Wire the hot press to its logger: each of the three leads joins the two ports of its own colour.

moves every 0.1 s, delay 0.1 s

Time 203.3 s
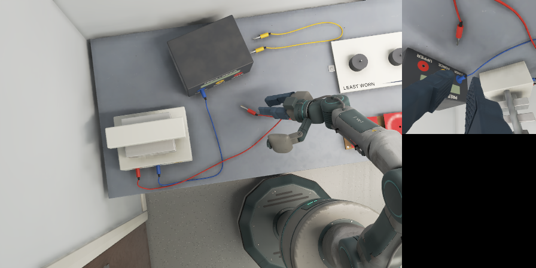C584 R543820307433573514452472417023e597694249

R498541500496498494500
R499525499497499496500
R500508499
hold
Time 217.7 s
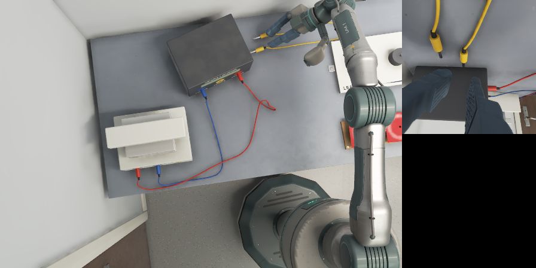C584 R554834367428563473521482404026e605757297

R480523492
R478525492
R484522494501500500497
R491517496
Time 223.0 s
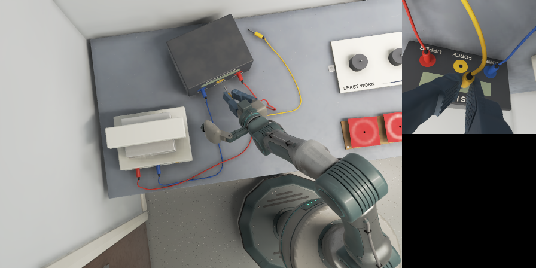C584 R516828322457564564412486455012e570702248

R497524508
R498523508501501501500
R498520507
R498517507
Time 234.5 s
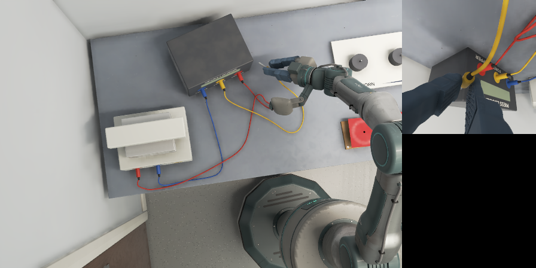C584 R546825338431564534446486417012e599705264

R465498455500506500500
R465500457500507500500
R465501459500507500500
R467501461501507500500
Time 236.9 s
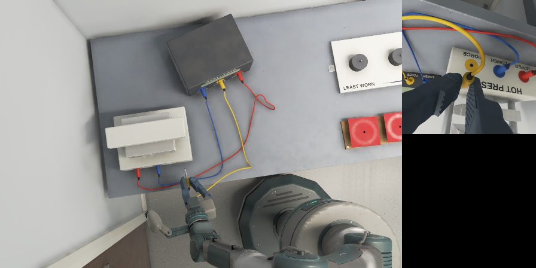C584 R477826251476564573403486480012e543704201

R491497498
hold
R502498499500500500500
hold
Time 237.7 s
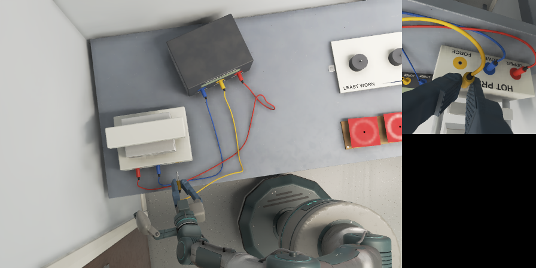C584 R475825250477564573403486481012e542705200

R502526508
R502525508
R503524507
R502520508499501500500
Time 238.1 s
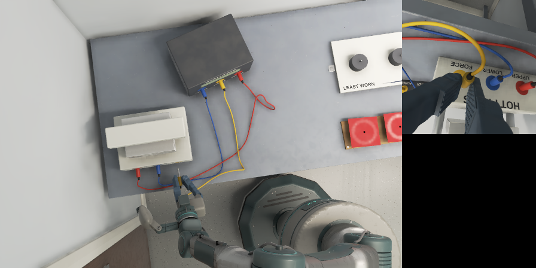C584 R475836254477564573403486481012e536711203

R501512508
R500504508
R500499508
R501498508
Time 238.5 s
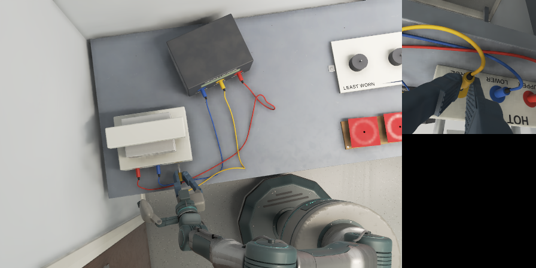C584 R475841257478565573403486482012e532715205

R501498505
R501498502
hold
hold
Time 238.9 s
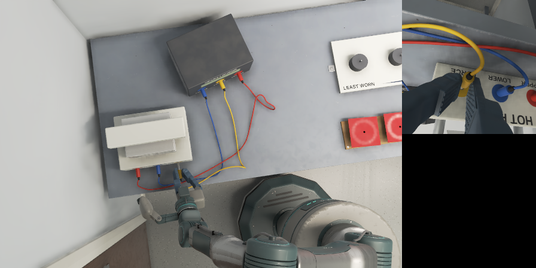C584 R475841259478565573403486482012e533715207

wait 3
R502498499
hold
hold
R502498506
R501498511
R501499511
hold
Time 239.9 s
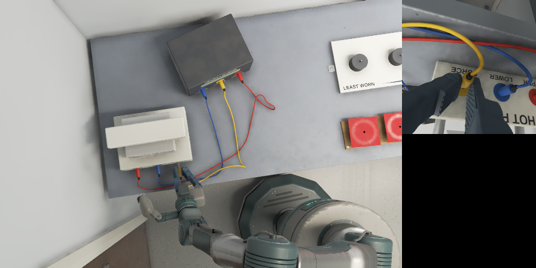C584 R474841262477565572403486482012e533715209

hold
hold
R502498501
R502498499501500500510
R502498499501500500507
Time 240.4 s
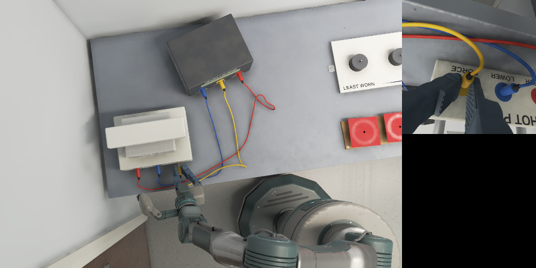C584 R474841262477565573403486482012e533715209

hold
hold
R502500499
R502503496500501500500
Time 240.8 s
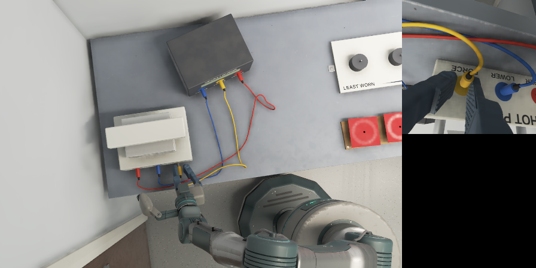C584 R474841262477564573403486482019e533715208

R502506492501502500500
R502508489
R502508489501501500500
R502505493
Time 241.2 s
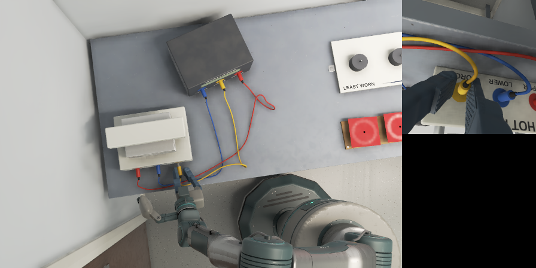C584 R474843259479564574402486483019e531717207

R501501497500501500500
hold
hold
hold
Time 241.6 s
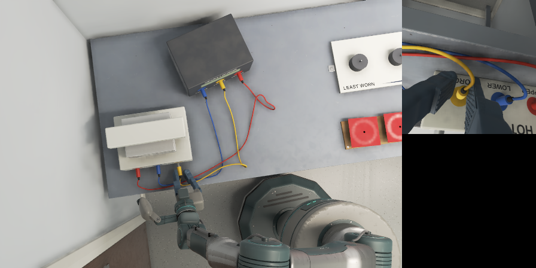C584 R474844258479564574402486484019e529718206

R502499499500500500481
hold
hold
hold
hold
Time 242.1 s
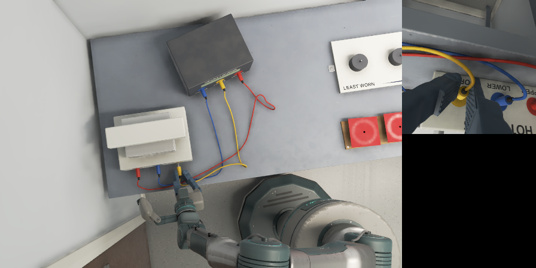C584 R474845258479564574402487484013e529718206

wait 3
R501498505
R501498511
R500499515
R500499516
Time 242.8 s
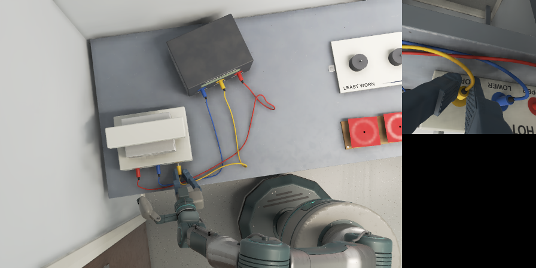C584 R474845259479564574402487484012e530718207

R501499513
hold
hold
R502499508
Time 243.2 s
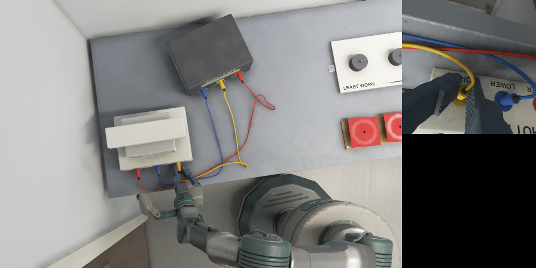C584 R474844262479564574402487484012e530718209

R501499510
hold
hold
R502499504
R503499498
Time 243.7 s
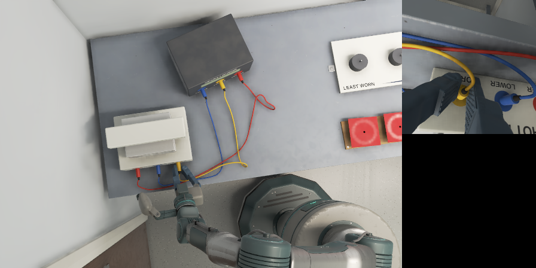C584 R474844262479564574402487484012e530718209

R503499497
hold
hold
R503499498500501500510
hold
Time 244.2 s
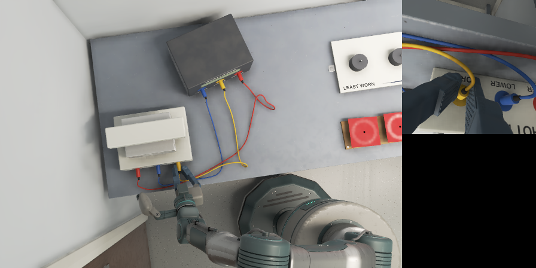C584 R474844262479564574402486484012e530718208

hold
hold
R504493495
R505482489
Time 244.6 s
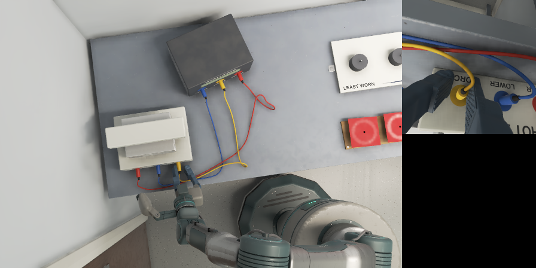C584 R474844262479564574402487484023e530718208

R507471484
R509465484500499500500
R513468490500494498506
R516473499499488495500
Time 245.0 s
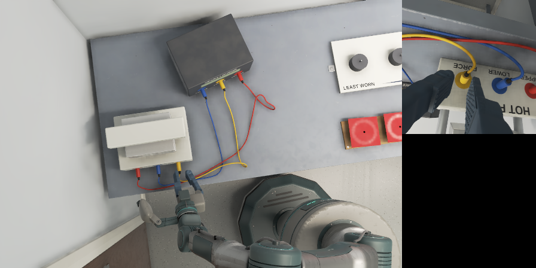C584 R476835256479564574402487484023e536711204

R522478509498483492513
R527480517498480490500
R533482523497478489507
R537484529497479488500
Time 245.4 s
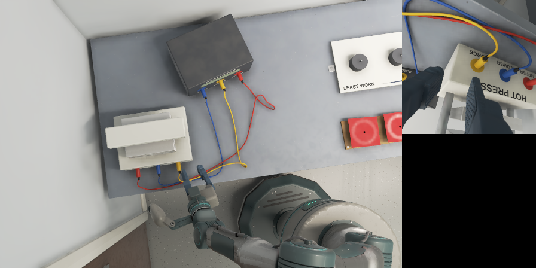C584 R486825260469569566409497459041e554697210

R539487534497481487506
R538490538497484488500
R537492540497486489506
R538494541496487490500
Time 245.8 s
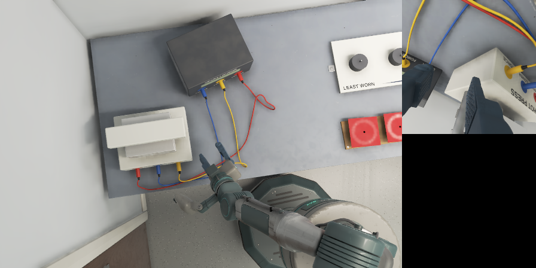C584 R499821273465576555422508438049e567691217

R538495541496487491505
R537495541496487493500
R536496542496487494506
R534496543497486495500
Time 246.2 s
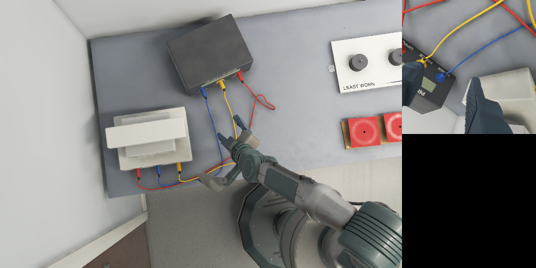C584 R513819290465583543437513424060e578688225

R534498544498485497506
R534500543499485498500
R533502544500484498507
R532503544501483497500
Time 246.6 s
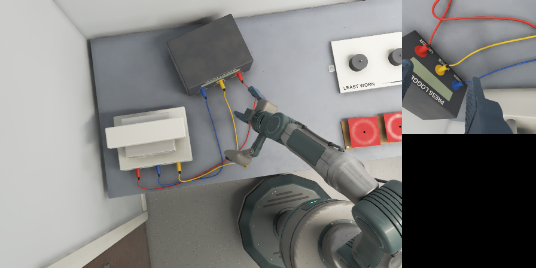C584 R529818310460586531457513410077e587691238

R531508544501482496500
R531512544502482494500
R530516543502482492500
R528520543502482491500
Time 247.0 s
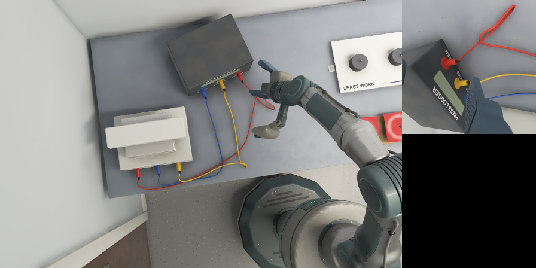C584 R541822329459589522483516403079e590698254

R523523543502482490500
R518526544501481490500
R509527542499479492500
R500527538497478494500
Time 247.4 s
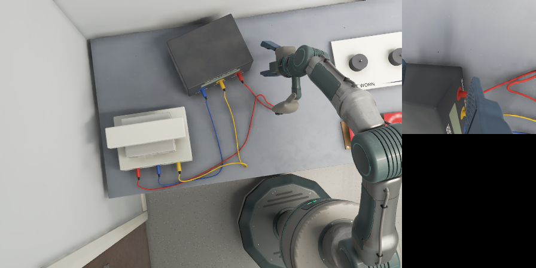C584 R550832347467594512513517402079e590713271

R492525532496479497500
R487522525495480499500
R488516515496485501500
R493507506
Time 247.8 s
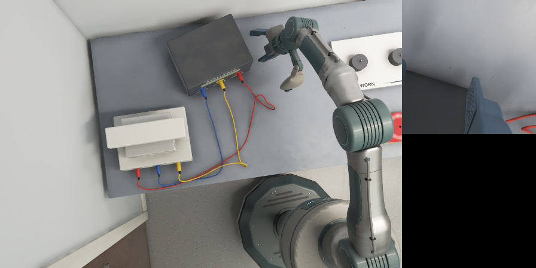C584 R547841359469595497539510408079e587729282

hold
hold
hold
hold
